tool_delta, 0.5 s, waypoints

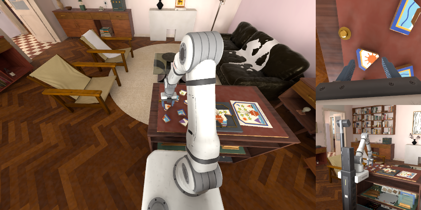R 79 659 527, 0 100 1, 100 0 6, 66. Base. Head 3 52. Camera 1530, 0 78 62, 100 0 0

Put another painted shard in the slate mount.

R500500517 B500500500
